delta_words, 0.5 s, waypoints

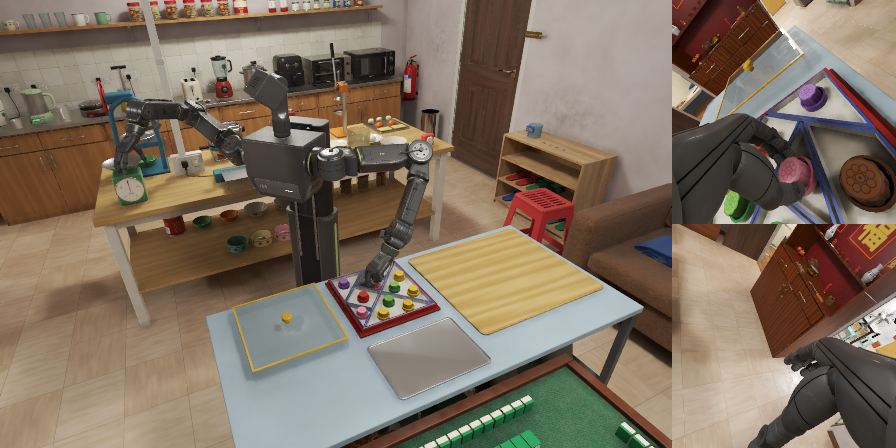R -746 534 1375, 0 100 0, -44 0 -90, 81, tips 13 -10 103, 18 89 104, 3 90 105, -11 90 102, -24 88 86. L 97 895 1123, -1 100 0, 81 0 58, 24, tips 13 -19 104, 20 -55 106, 6 -56 105, -9 -35 50, -18 -34 45. Base. Camera 934, -2 50 86, 100 4 0

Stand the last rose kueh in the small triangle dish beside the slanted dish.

R right 0 L up 2 open 5t500503500i500497500m500497500r500500500l500500500 B500500500
